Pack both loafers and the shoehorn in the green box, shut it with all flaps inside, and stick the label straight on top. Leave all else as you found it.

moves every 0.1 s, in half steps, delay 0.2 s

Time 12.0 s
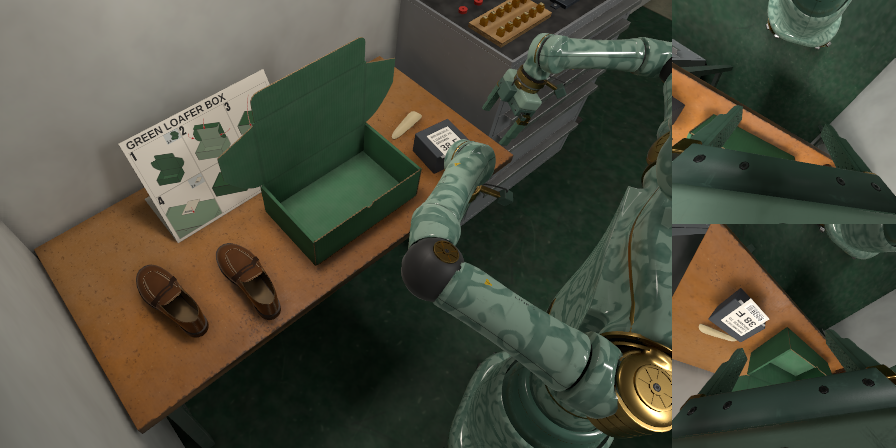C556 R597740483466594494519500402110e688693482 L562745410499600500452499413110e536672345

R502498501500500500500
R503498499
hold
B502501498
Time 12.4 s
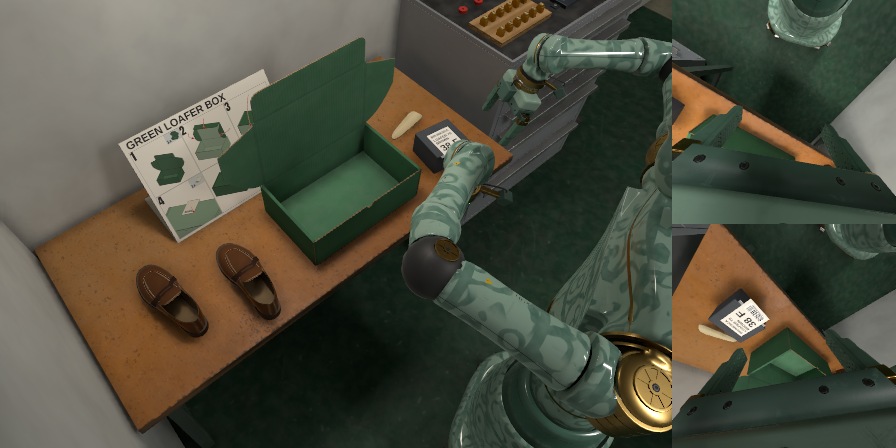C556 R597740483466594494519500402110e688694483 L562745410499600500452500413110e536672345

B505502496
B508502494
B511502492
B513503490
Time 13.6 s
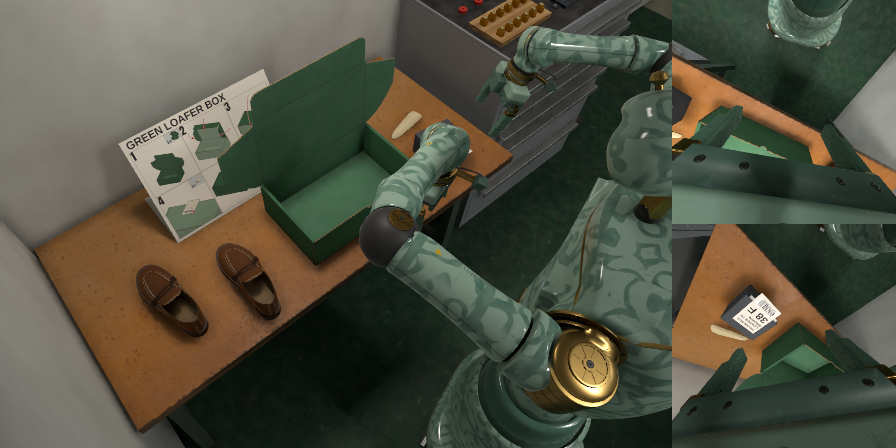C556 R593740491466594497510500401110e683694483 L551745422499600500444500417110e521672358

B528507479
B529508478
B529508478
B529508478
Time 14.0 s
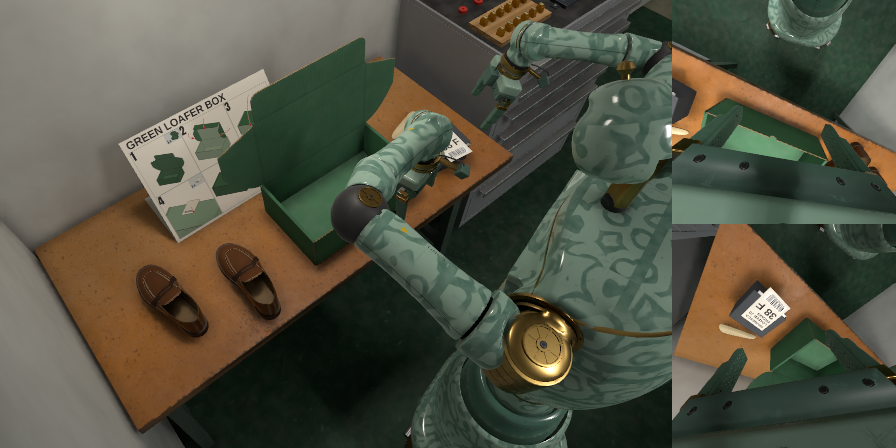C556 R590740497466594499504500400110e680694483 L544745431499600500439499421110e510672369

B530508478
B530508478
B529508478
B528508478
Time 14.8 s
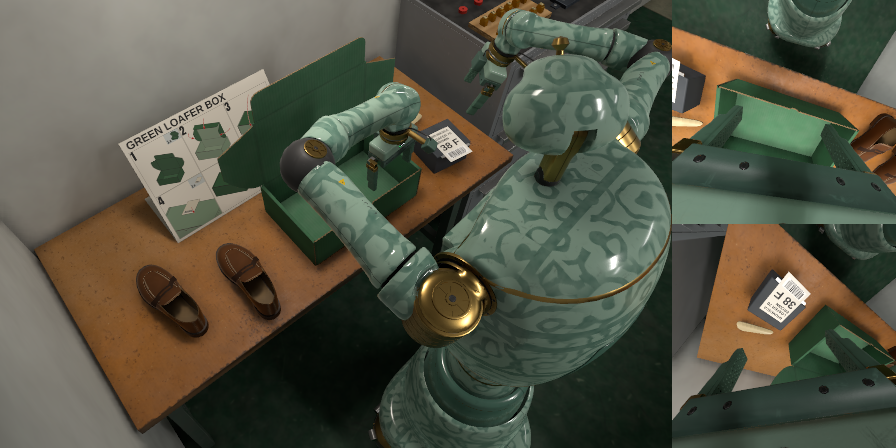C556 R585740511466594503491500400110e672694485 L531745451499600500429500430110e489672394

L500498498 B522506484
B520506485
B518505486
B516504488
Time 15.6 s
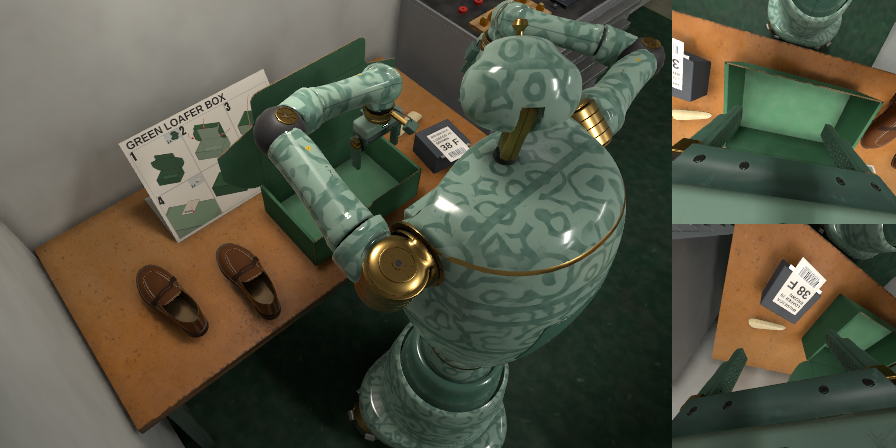C556 R583740520466594506482500402110e667694487 L523745465499600500423499436110e476672412

hold
hold
hold
hold
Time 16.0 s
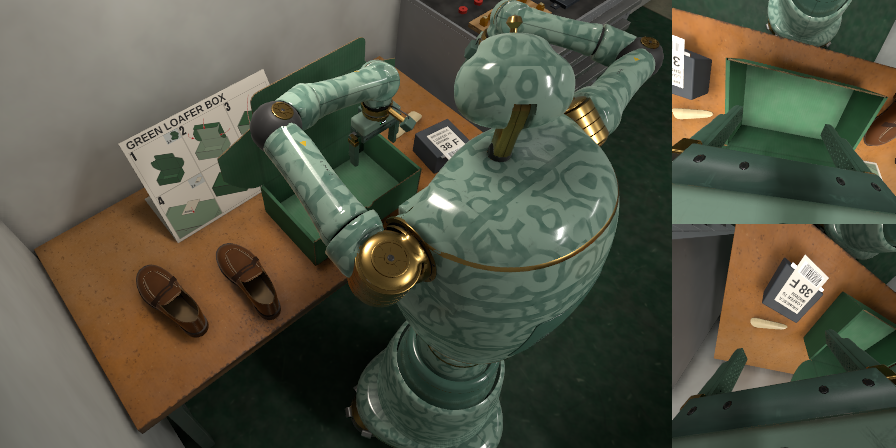C556 R582740521467594507481500402110e666694487 L523745467499600500422500437110e475671415

hold
hold
hold
E501500
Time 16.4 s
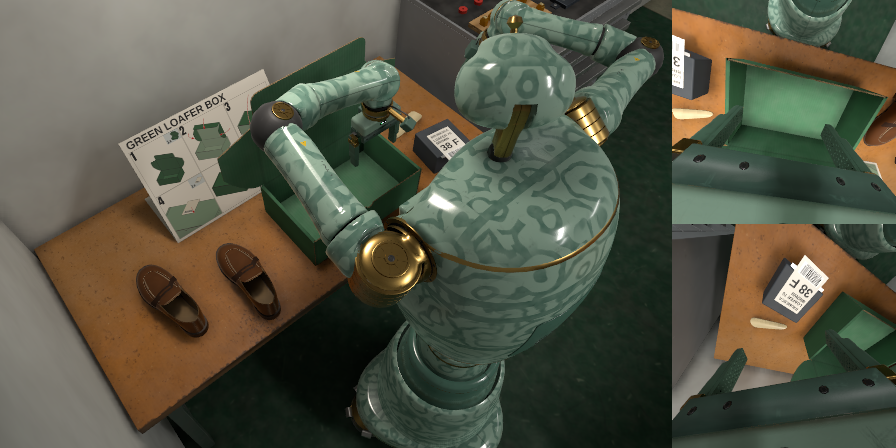C556 R583740521467594507481500402110e666694487 L523745467499600500422500437110e475672415

E514503
E542510
E576519
E603526
E615529
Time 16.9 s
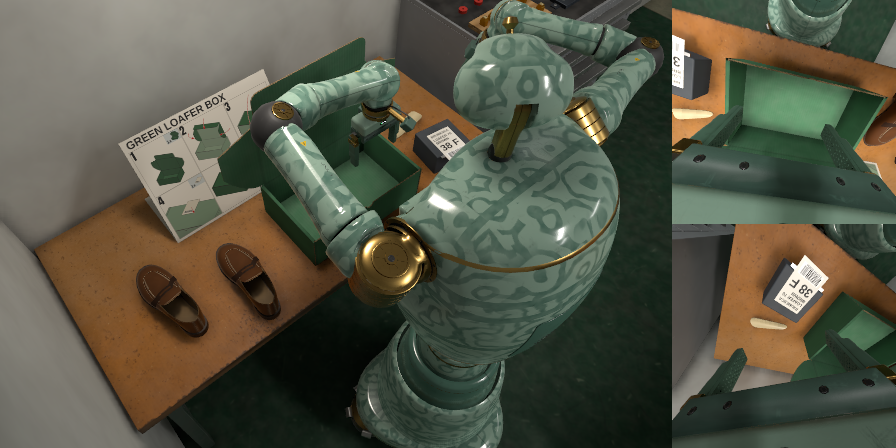C556 R583740521467594507481500402110e666694487 L523745467499600500422500437110e475672415

E608527
E583520
hold
hold
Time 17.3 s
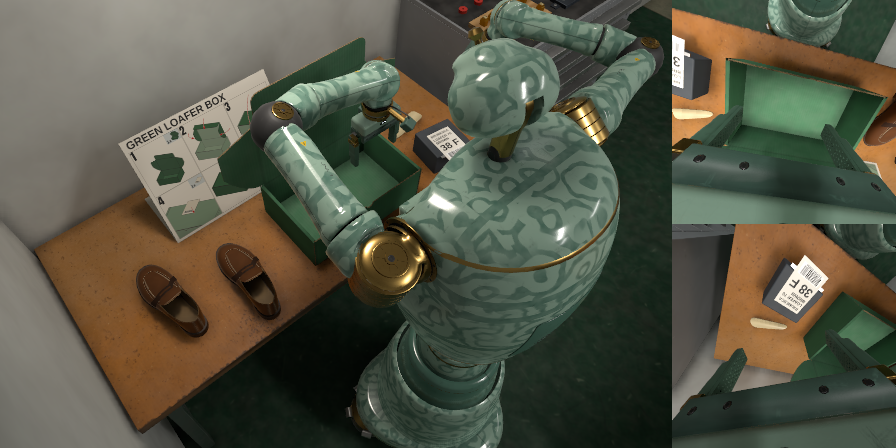C556 R583740521467594507481500402110e666694487 L523745467499600500422500437110e475672415

hold
hold
hold
hold
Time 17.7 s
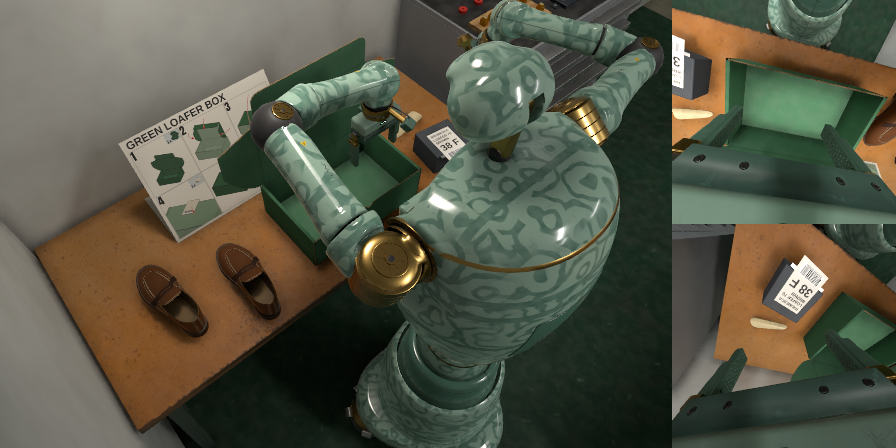C556 R583740521467594507481500402110e666694487 L523745467499600500422500437110e475672415

hold
R491510505501492498496 L480500486500500500495
R483522512500482497489 L457502473500502500487
R474534520501474496500 L433504462
R467540525502468494494 L418504452500502500491
R466544526502466494500 L412504447500502500500
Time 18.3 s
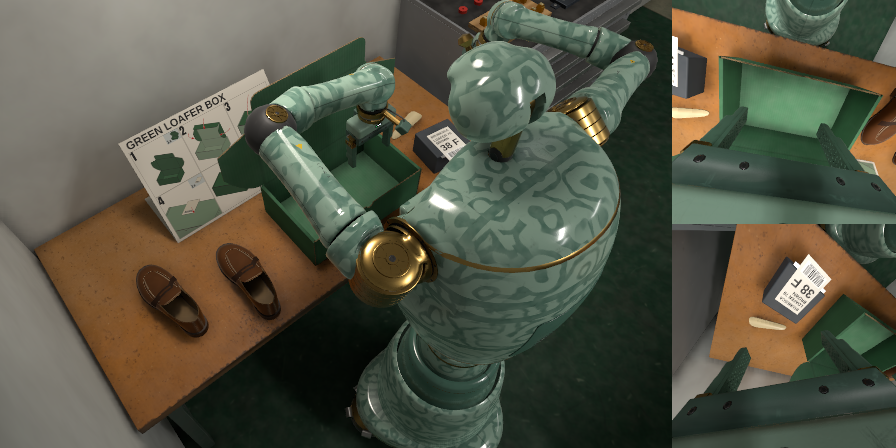C556 R581742522467594504487500401099e664698489 L518745464499600500422500437097e471671412

R466544526502466494493 L413506445500502500491
R467546525502464494500 L413506445499504502500
R467544528505464494493 L412504447497504500492
R467544528505466494500 L412504447
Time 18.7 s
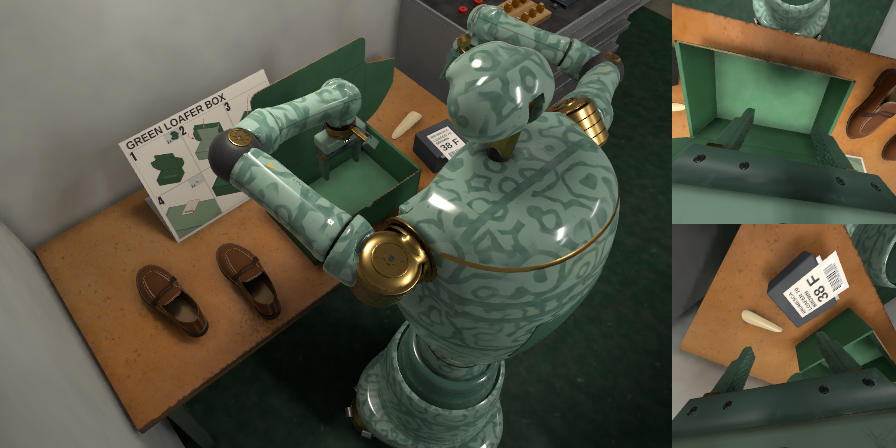C556 R574751528470595498512501401086e652710494 L500746453500600501421500439079e457672398

R467544528502466494493 L412506447500502500491
R467544528502464494500 L412506447
R467544528502464494493 L413506445499502502493
R467544528505466494500 L419508445499504502500
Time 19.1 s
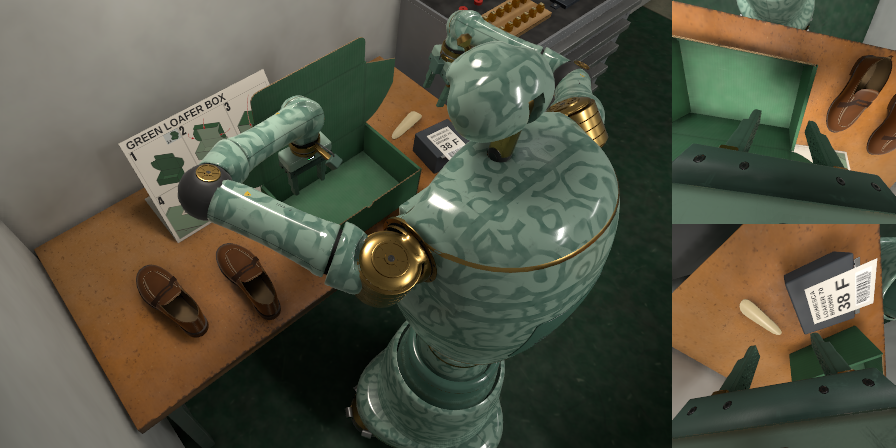C556 R567761534476597492538502408072e638718497 L481747442500600501420500440062e447675380

R469544529505466494494 L426512445499504502494
R471546526504468495500 L437518444
R473548524504470495497 L451524443500502500497
R476550520504476495500 L467532440
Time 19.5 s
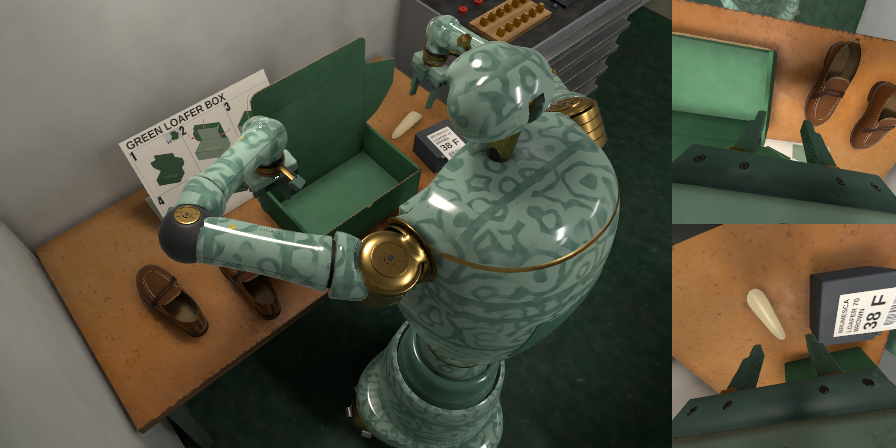C556 R560771541483598488561501421059e623723499 L463749430500600501418500443049e442678362

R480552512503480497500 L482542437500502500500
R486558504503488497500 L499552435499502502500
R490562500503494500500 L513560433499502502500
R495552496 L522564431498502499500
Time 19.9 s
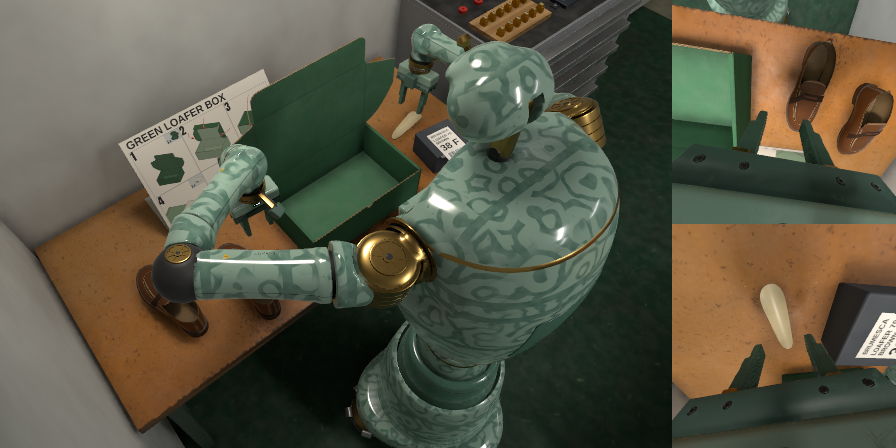C556 R554782545488598486575500434056e609725498 L455757417500600501417500444046e442684348

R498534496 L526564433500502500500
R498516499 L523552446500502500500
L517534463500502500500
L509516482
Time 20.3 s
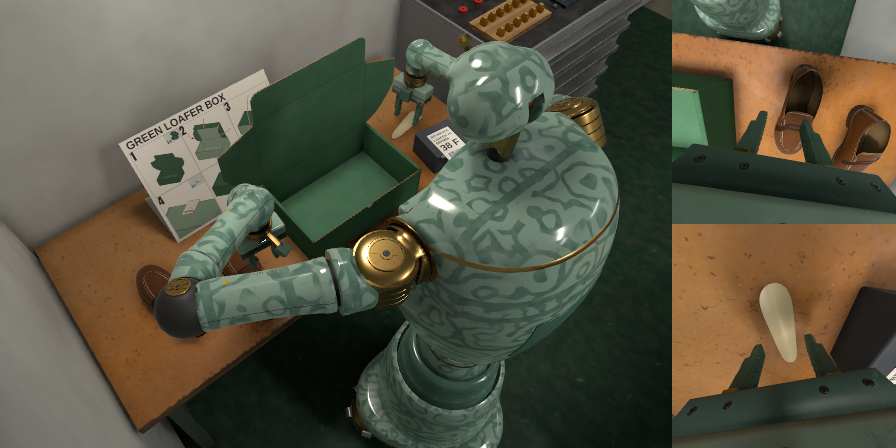C556 R552793544489598486577500436056e604727496 L459770403500600500416500445046e443690336

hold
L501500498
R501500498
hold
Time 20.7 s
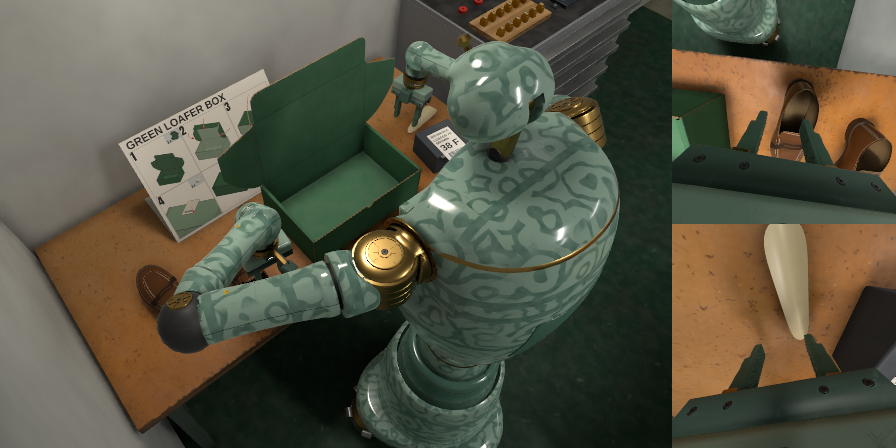C556 R552794544488598487577500436056e603728496 L462775398500600500416500446046e444692333

R506498502501500498500
R526494513508500493500
R550492525514500489500
R563500527517500485500
R558508526517502485500
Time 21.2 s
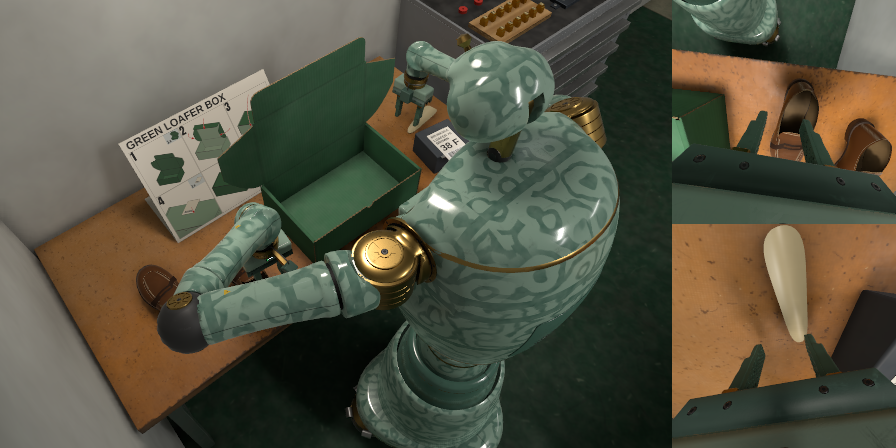C556 R554794545491599489577500436056e605728496 L462775398500600500416500446046e444692333

R535506518
R513502506503500497500
hold
hold
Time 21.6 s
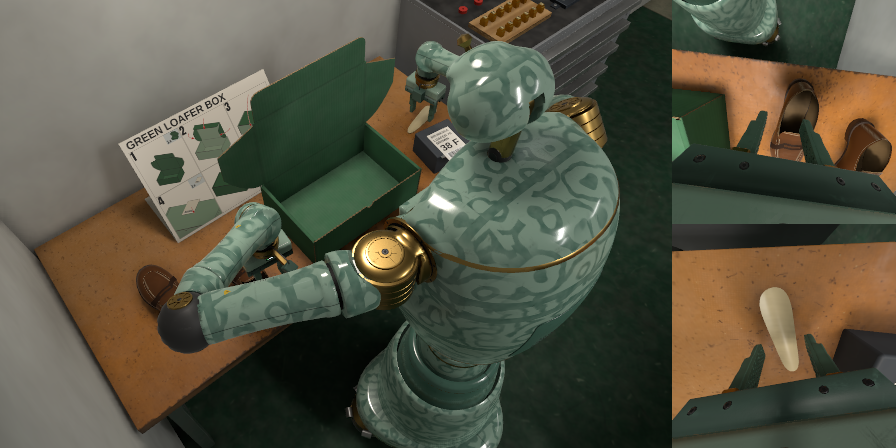C556 R565795550499600500576500435056e612728497 L462775398500600500416500446046e444692333

hold
R500502500
R502506501
R502510501
R502510501
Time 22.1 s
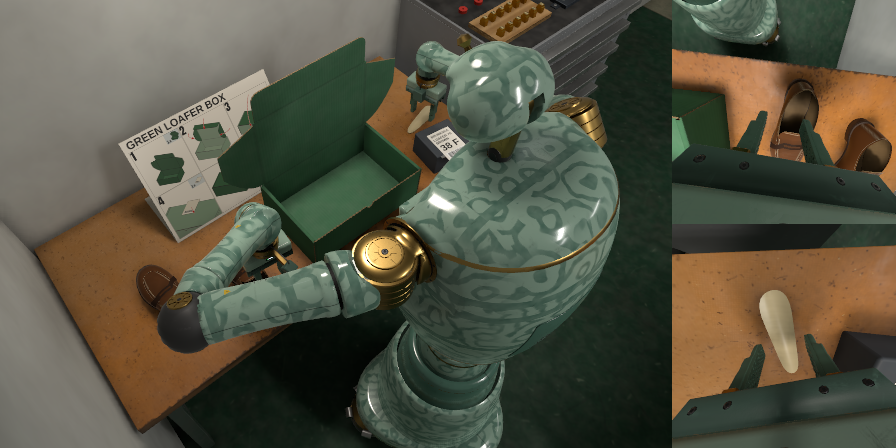C556 R566795551500600500576500436056e612728497 L462775398500600500416500446046e444692333

R503510500
R503510500
R503510500
R500510500
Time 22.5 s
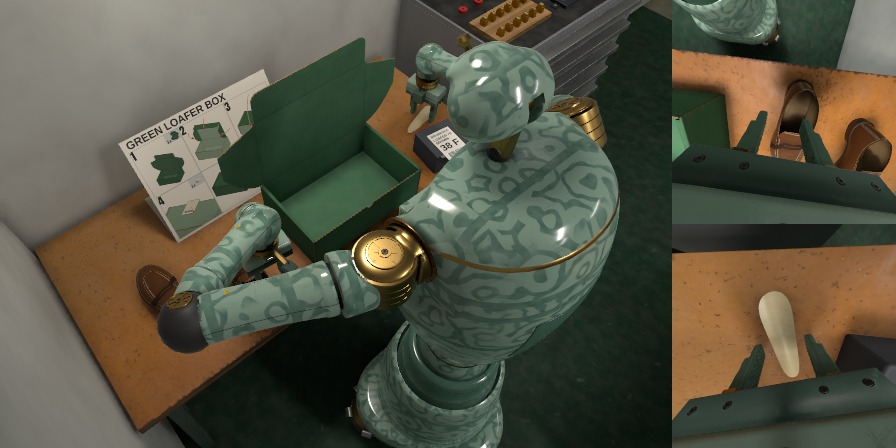C556 R566797551500600500576500435056e611729496 L462775398500600500416500446046e444692333

R500510500
R500510500
R500510500
R500510500
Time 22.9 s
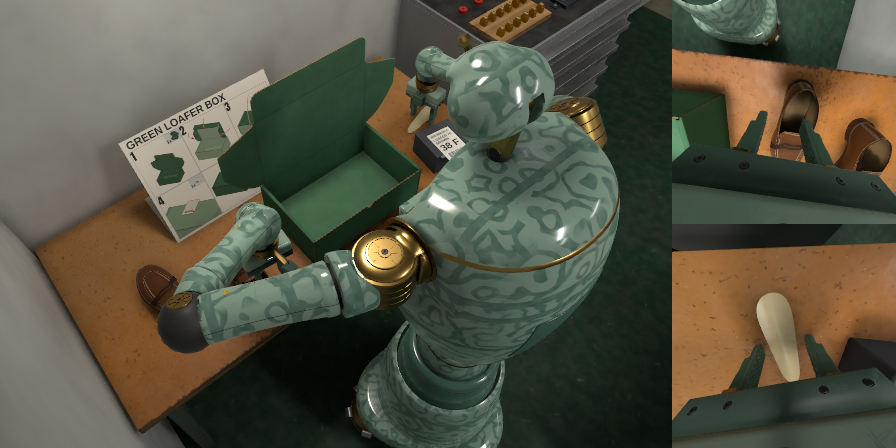C556 R566800551500600500576500435056e610729496 L462775398500600500416500446046e444692333

R503510500
R501498498
hold
hold
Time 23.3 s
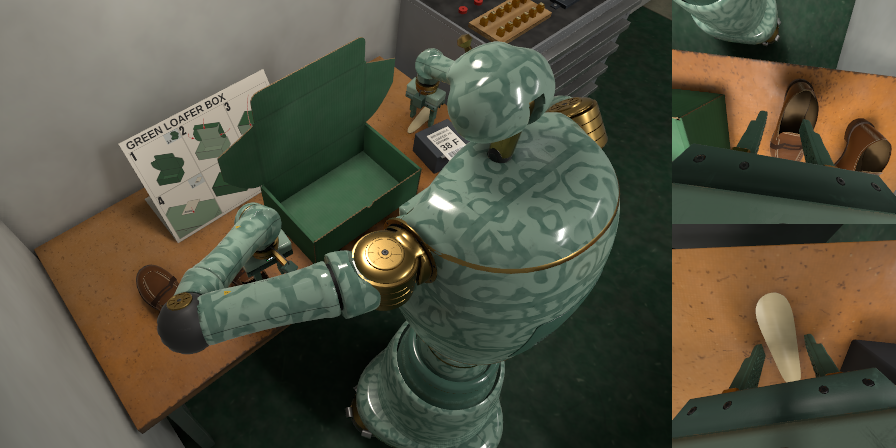C556 R566801551499600500576501436056e609730496 L462775398500600500416500446046e444692333

hold
hold
R502500501
R502500501500500500460
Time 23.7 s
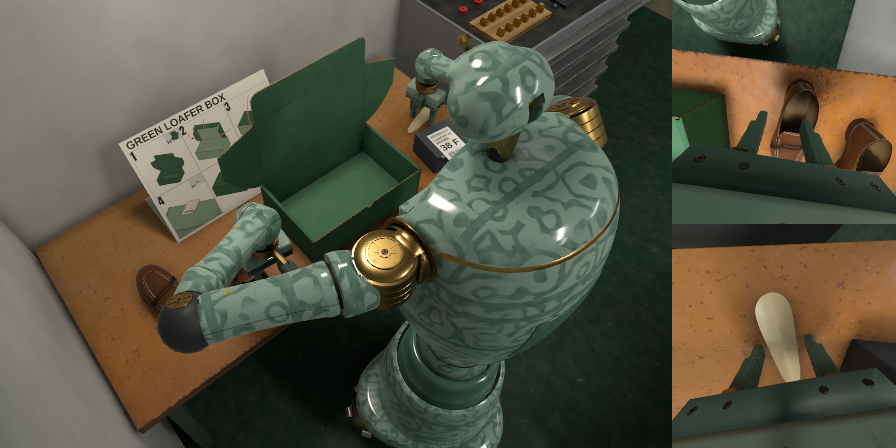C556 R566801551500600500576500435056e610730496 L462775398500600500416500446046e444692333

R500500500500500500460
R501500498500500500460
R501498498500500500490
R500492500500500500490
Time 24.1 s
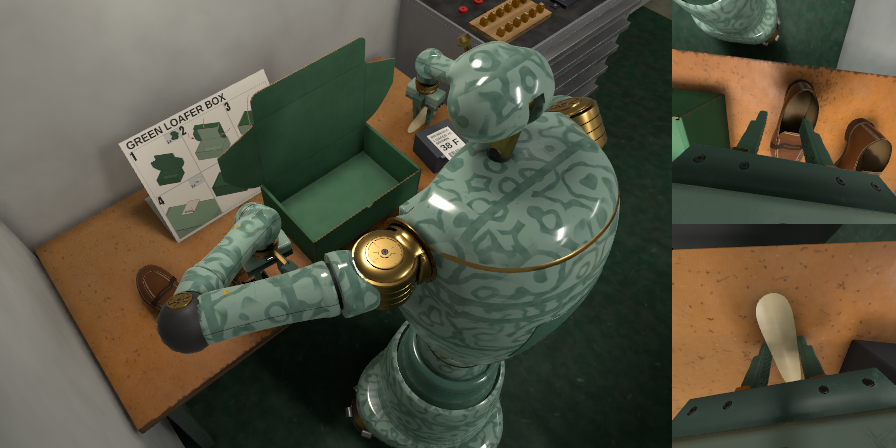C556 R566801551500600500576500435035e609730496 L462775398500600500416500446046e444692333

R500480500500500500490
R500464500
R500448497
R499436489
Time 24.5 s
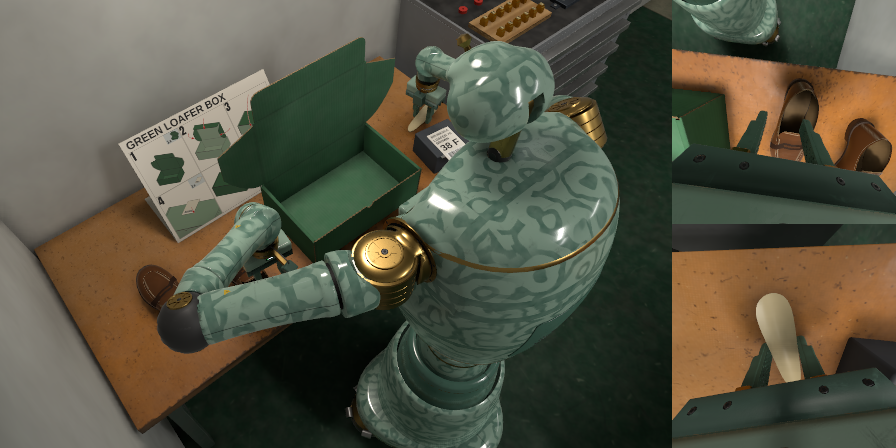C556 R566798551500600500576500435035e610729496 L462775398500600500416500446046e444692333

R497430472500502500500
R495426455
R494422441500504500500
R490424433497504500500
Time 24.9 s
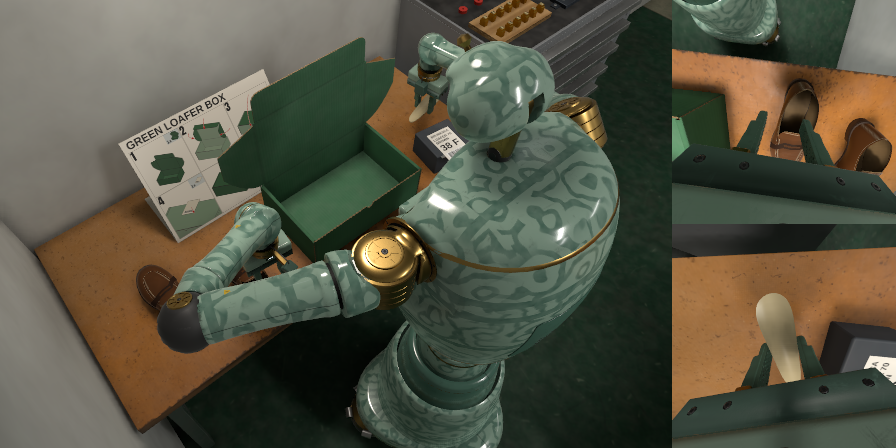C556 R566784547500600501576501435035e617727497 L462775398500600500416500446046e444692333

R484430428497504500500
R476440424497504500500
R469454421497504500500
R460466416498504499500
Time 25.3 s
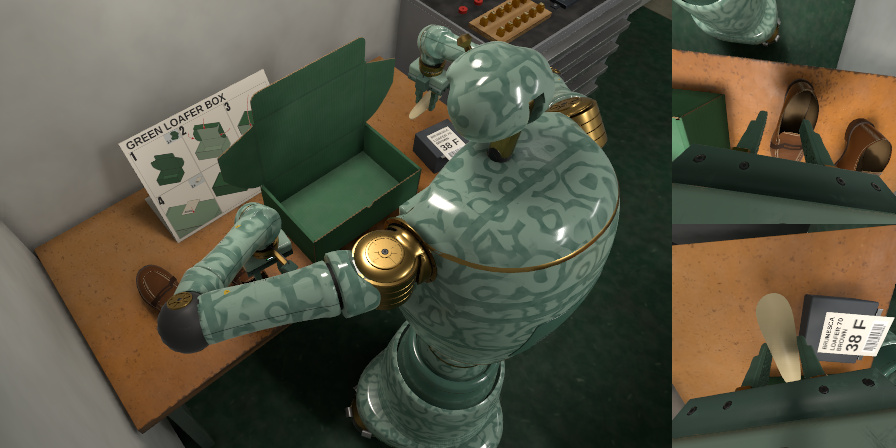C556 R563768532500600501574501433035e626723498 L462775398500600500416500446046e444692333

R449478413498504499500
R442488412497504500500
R435494414499504502500
R430496418499504502500
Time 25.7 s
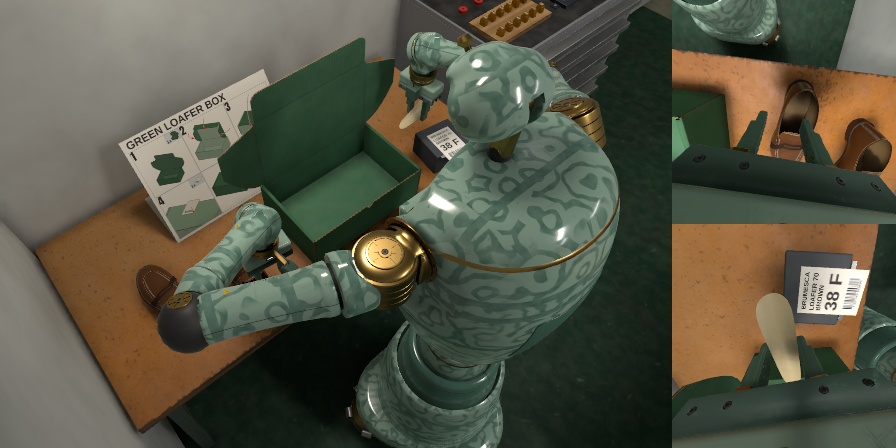C556 R554762515500600501572501431035e624719500 L462775398500600500416500446046e444692333

R425500424500504500500
R421504429500504500500
R418506433e414512485
R416506435500504503500e412514478
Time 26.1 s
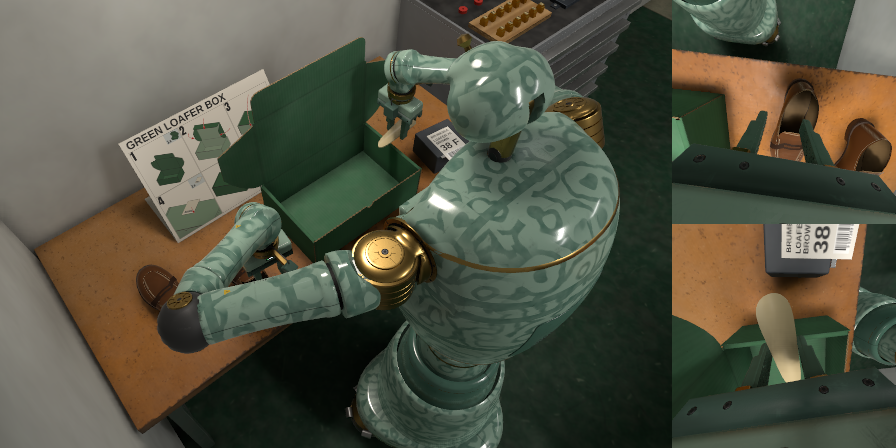C556 R538762497500600501570500428035e611719501 L462775398500600500416500446046e444692333

R416508435e413510474
R415508437502504501500e413506468
R415506437502504501500e411504461
R415508437499504502500
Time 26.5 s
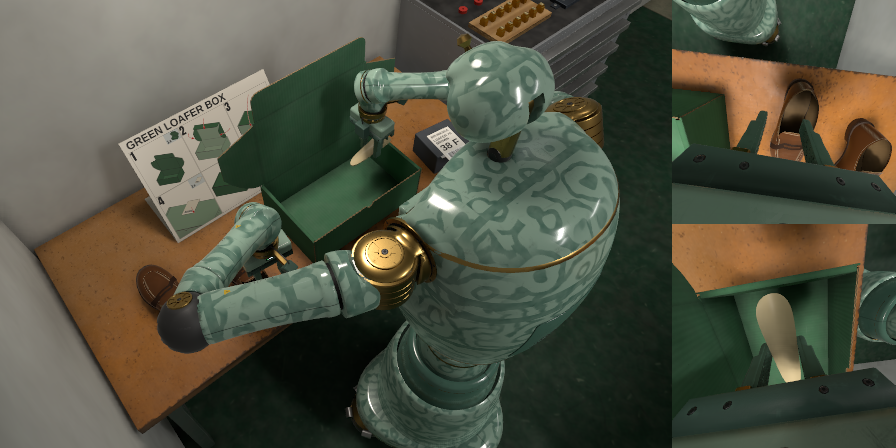C556 R520764483500600500568500427035e592721497 L462775398500600500416500446046e444692333

R415508437499504502500
R415506437500504503500
R415506437
R426506443502502501500
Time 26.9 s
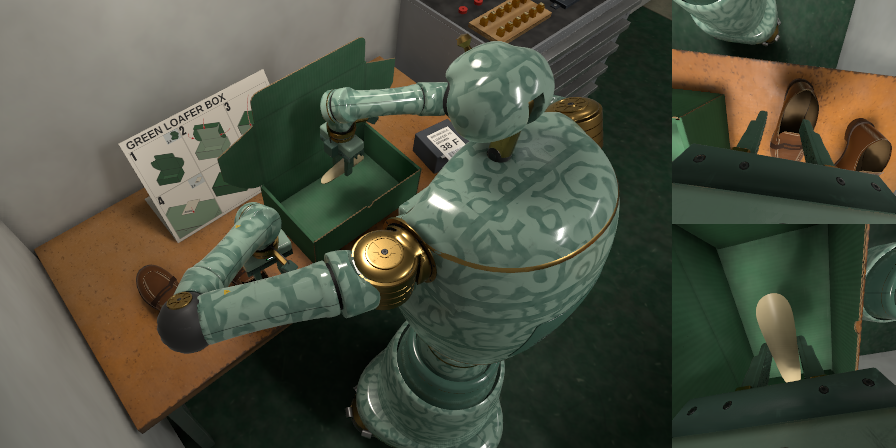C556 R502766470501600500565499424035e573721487 L462775398500600500416500446046e444692333

R443506456502502501500
R465502474500502503500
R485500490
hold
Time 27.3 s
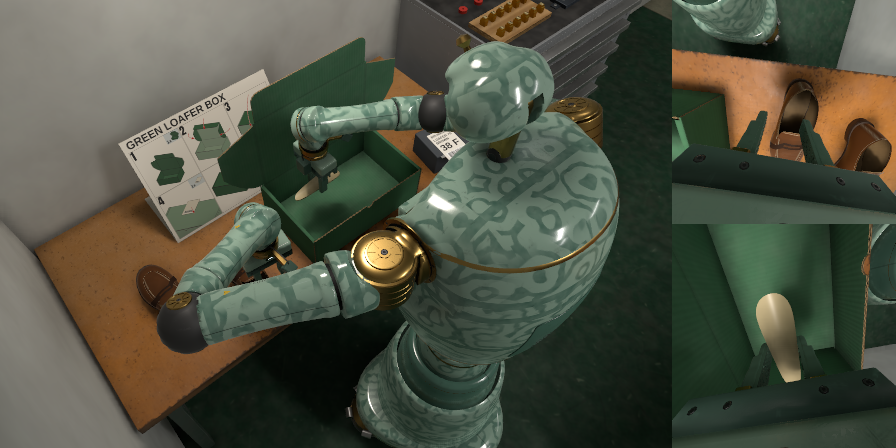C556 R487767459501600500564499423035e557719474 L462775398500600500416500446046e444692333

hold
hold
R501522498 L494524501500506500500
R501548498 L490550502500510500500
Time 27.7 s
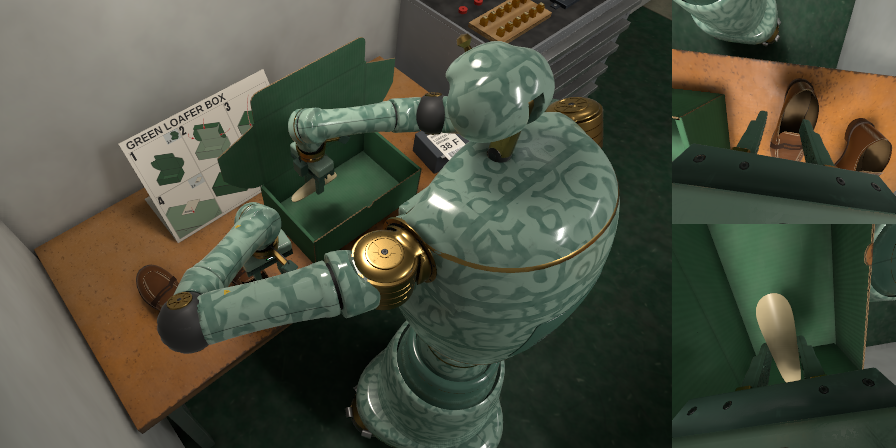C556 R486767458500600500564500423035e556719473 L462775398500600500416500446046e444692333

R502574501 L491558505500508500500
R502588501 L492552507
R501588498 L495548506
R501580498 L497544507502500501460
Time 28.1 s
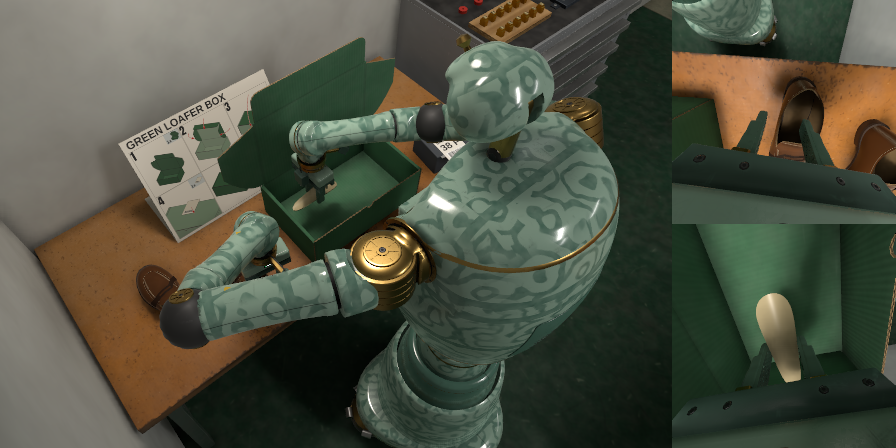C556 R486780458501600500564499423035e557723470 L460785399500600500413500451046e444695336

R503564500 L498526506502500501460
R503548500 L499508502500500500475
R500532500
R498522499500500500516
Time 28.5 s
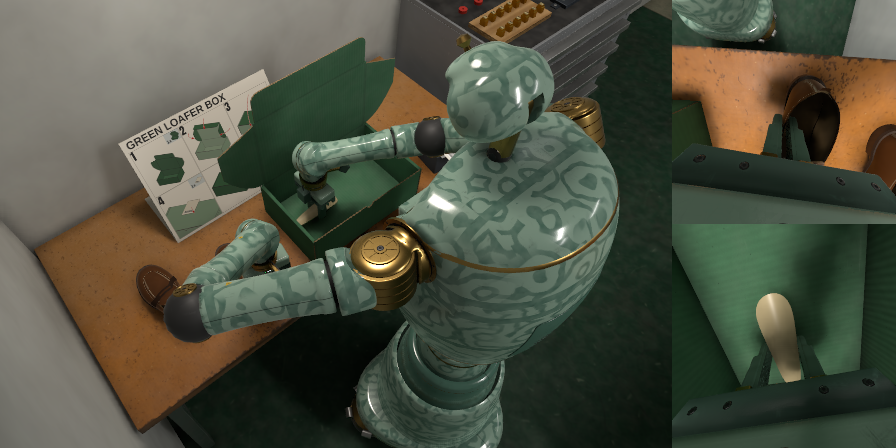C556 R486796458500600500564500423035e557729464 L459793400500600500413500451007e443699340

R500510500
hold
L501500498
L501496498
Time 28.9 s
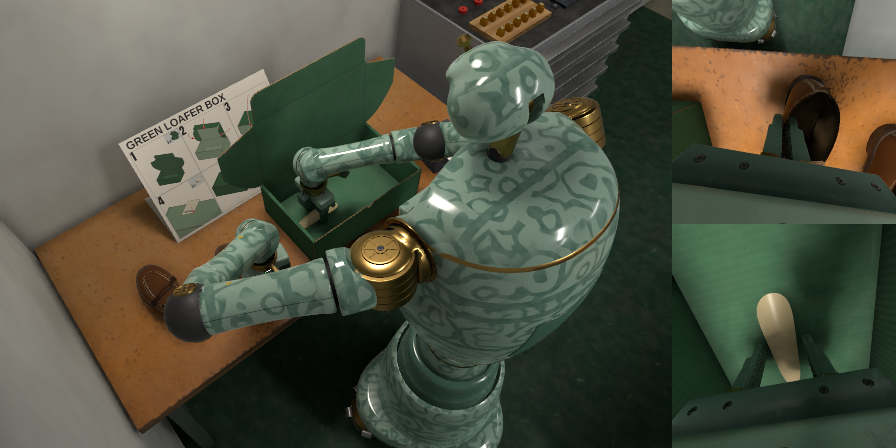C556 R486800458501600500564500423051e556730462 L459793400500600500413500451007e443699340

L501480498
R501496498 L500460500
R501474498 L502442501502504501500
R500450500 L500434500502510501500
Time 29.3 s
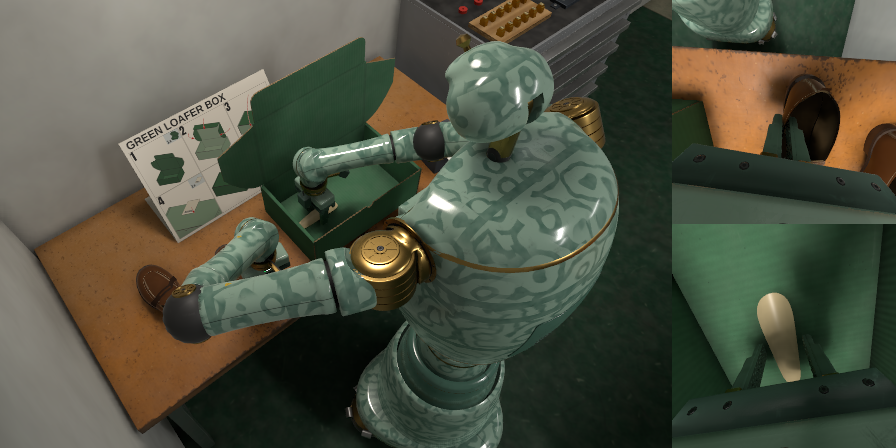C556 R486800458501600500564500423051e556731462 L459790400501600500413500451007e443699340

R500424500 L500426500502516501500
R500406500 L502424501502520501500
R502398501500500500500 L508424506502528504500
R506402502 L513428513502534504500e499470502
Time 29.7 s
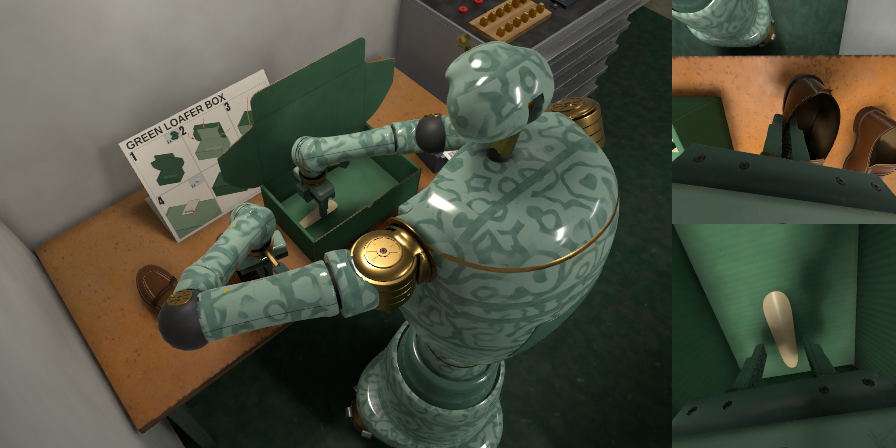C556 R486787458500600500564500423051e557728466 L459776400501600500409501458007e444694335

R520414511499500502500 L522436520502536504500
R535430520496500502497 L531446525500538503500
R553450530495502503500 L540462533500538503500
R568468540495500503500 L544476538503536503500
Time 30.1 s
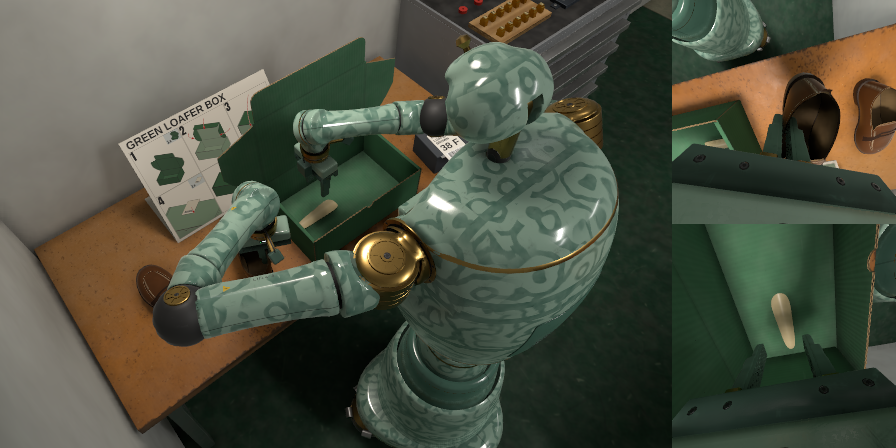C556 R489767460498600500564501423051e559722474 L462762403499600501402499482007e444688334

R582480545493500505500 L550488543503536503500
R589484549493500505497 L555494547503536503500
R591486550493500505500e598510548 L556496555503536503500
R589488552491500505500 L552496563503536503500
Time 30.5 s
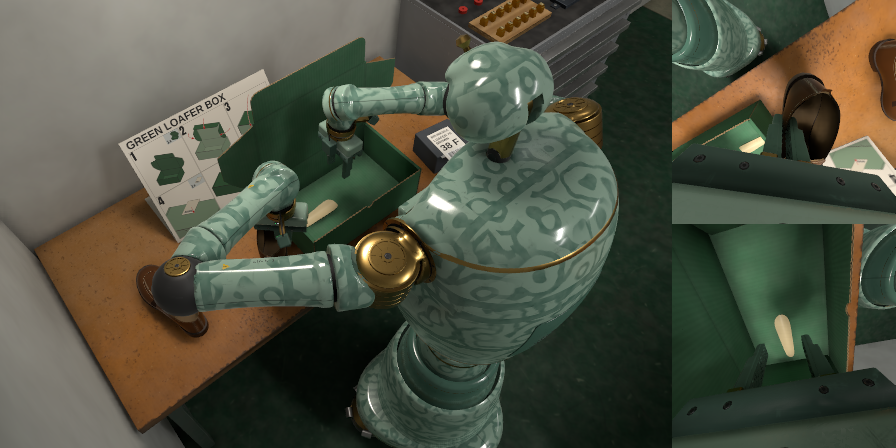C556 R504760468494600497564501423045e572721487 L472758411498600502401498510007e442685345

R588488550491500505500 L545498572504536501500
R589488549493500505497 L537498581504536501500
R589486549493500505500e603500522 L528498592503536503500
R589484552493500505500e602498513 L525496597503536503500
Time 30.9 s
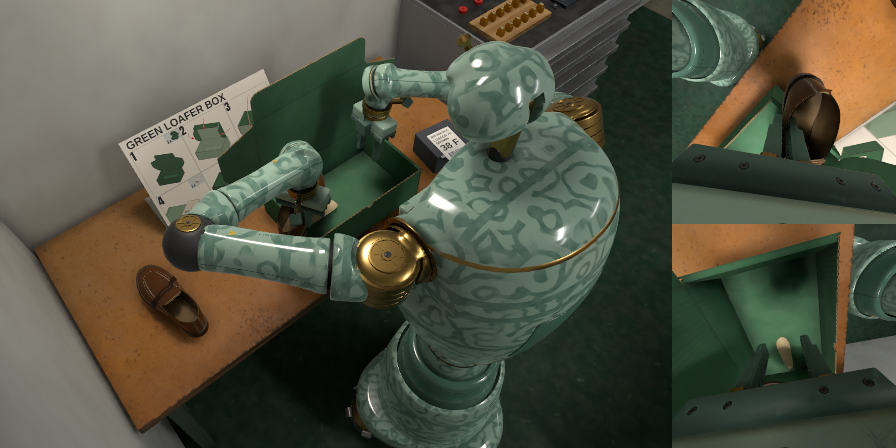C556 R523757479488599492564501423042e594723497 L483758426498600503407497537007e442685364

R587482555492500507500e600492506 L519496598504536501500
R584480555492500507500e598484502 L513496598506534502500
R581476555493500505500e591478499 L508500592506534502500
R576472559493500505497e583474495 L503502585504536501500
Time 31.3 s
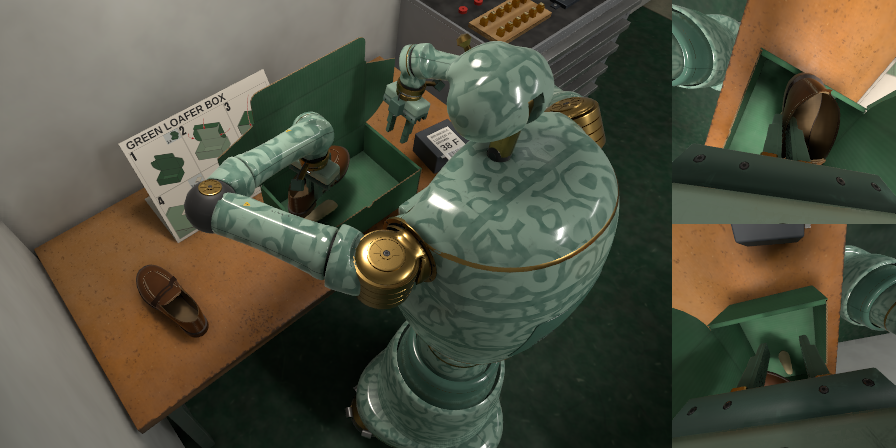C556 R541754491483598487564501423042e616722500 L488758447498600504421496561007e447687384

R573468562492500507497e575472493 L501506575504532501500
R568466562492500507500 L499510561504528501500
R552470550496500505500 L498508544504524501500
R535478533497500503500 L496506527504518501500
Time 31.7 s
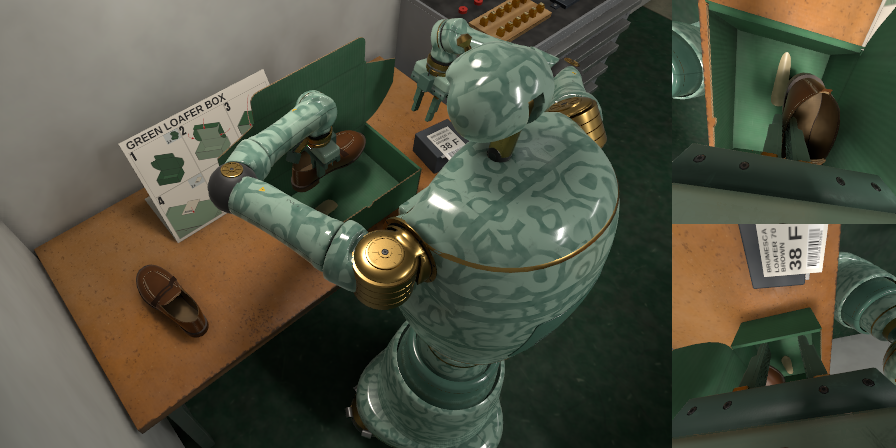C556 R558747504478596482564500423039e635717499 L489759464498600505439495579007e455691397

R517488517 L497502513
R506496505 L497500503503502500500
hold
hold
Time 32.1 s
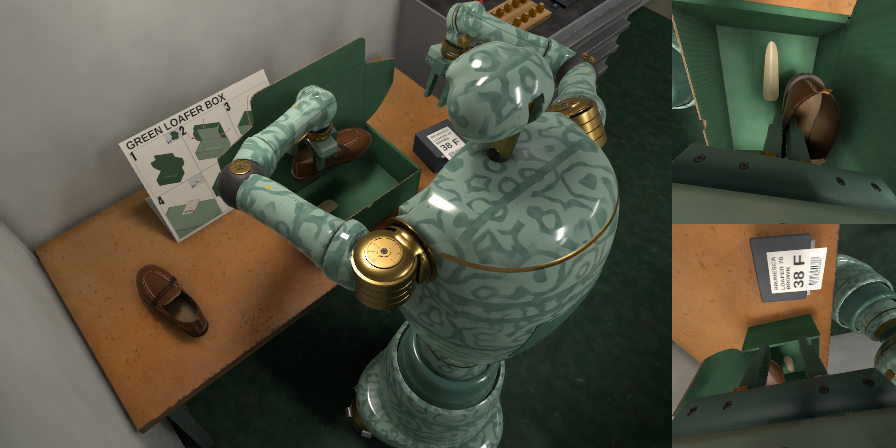C556 R564743510476595480564500423039e642713498 L489761469498600507448493585007e458694401

hold
L501496498503500500500
L501506498
L501522496
L499542494
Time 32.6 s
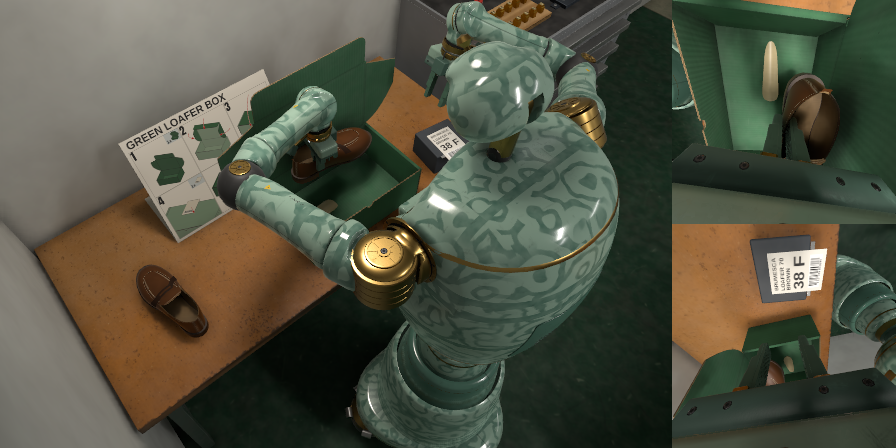C556 R564743510476595481564500423039e642712498 L489761469498600508448492585007e458694401

L499558494
L501568496
L503572497
L501566498
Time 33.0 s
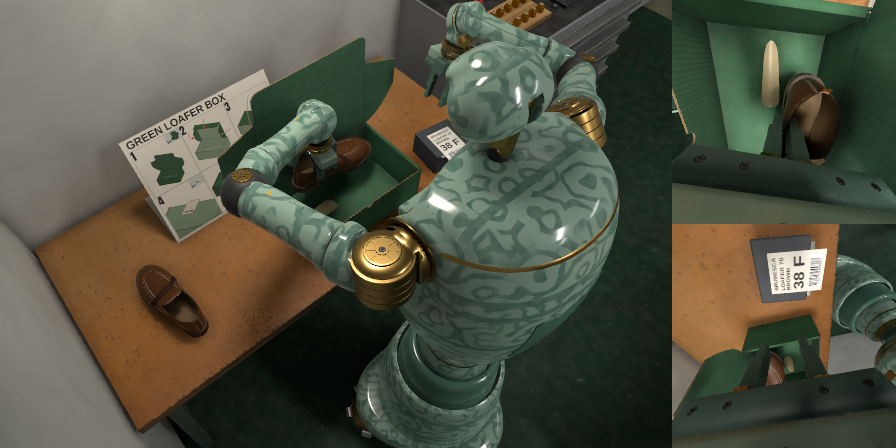C556 R564743510476595481564500423039e642712498 L489771468498600507448493585007e458699401

L501556498
L501546498
L501538498
L500528500
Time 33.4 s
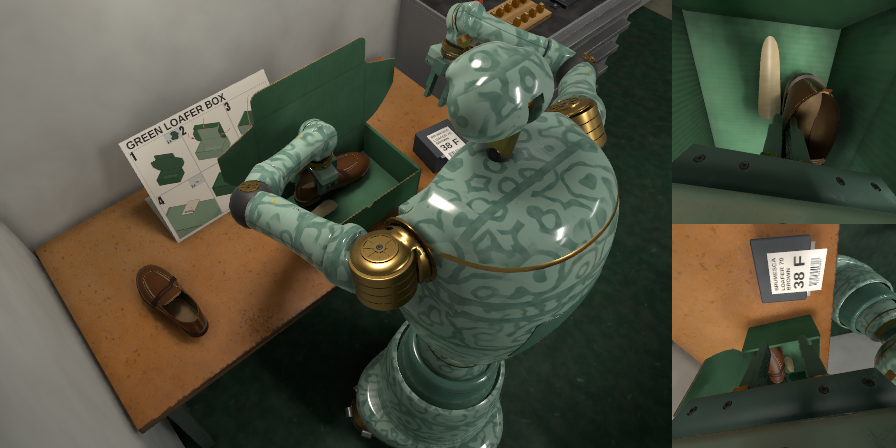C556 R564743510476595481564500423039e642712498 L489785468498600507449493585007e461709401

L500518500
L501512498500500500523
hold
hold
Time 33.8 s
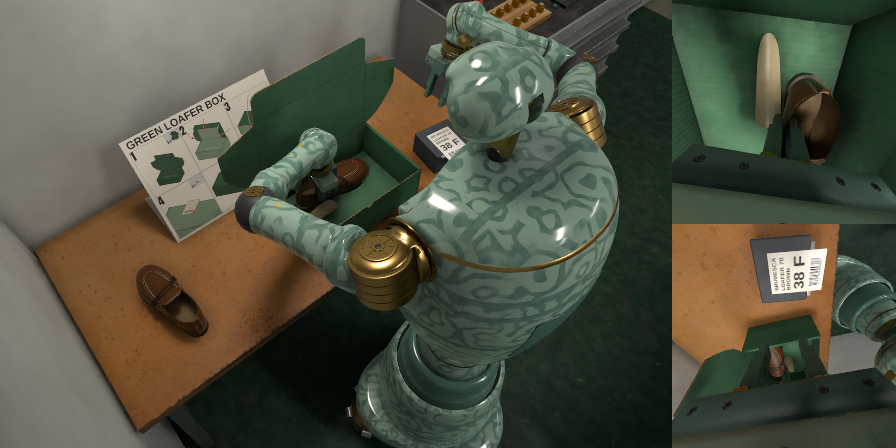C556 R564743510476595481564500423039e642712498 L489792468498600508449493585008e462713401

hold
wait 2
L501486498
L501462493
L500436487500498500500
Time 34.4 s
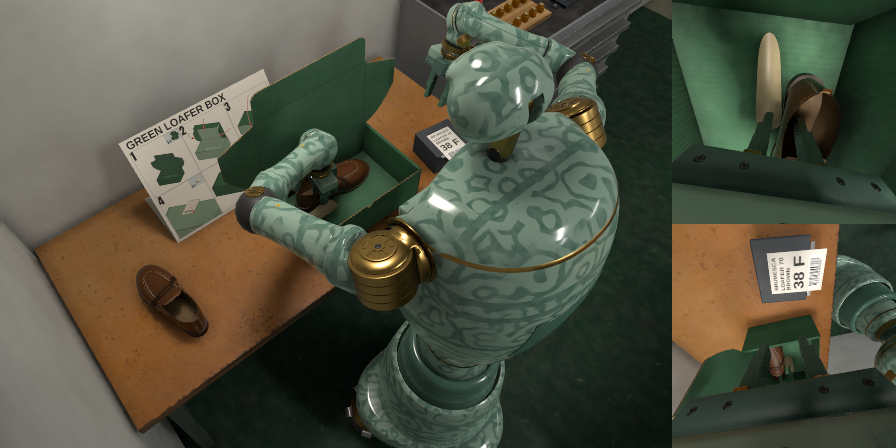C556 R564743510476595481564500423039e642712498 L489792468498600507449493585030e463713401

L499420482500494500500
L498424478498486499500
L493438474498476499500
L489450473498470499500
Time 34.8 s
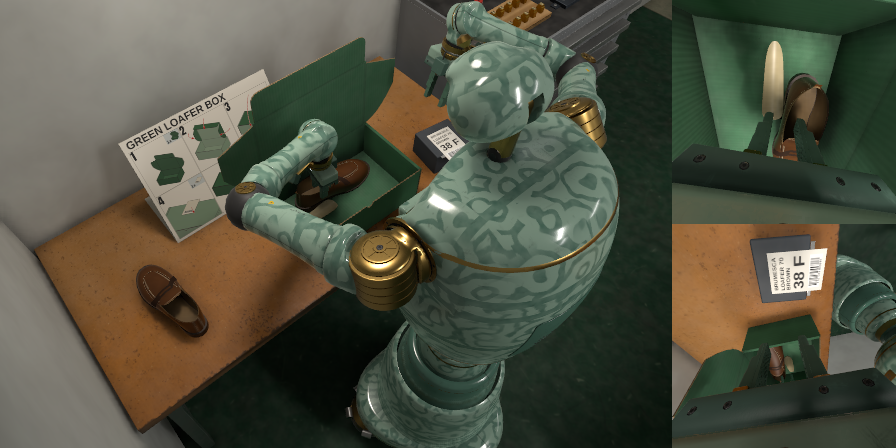C556 R564743510476595481564500423039e642712498 L489780466498600508447492584030e458706399

L487460472498466499500
L484466469497462497500e482462478
L479470465497462497500
L471476459500462497500
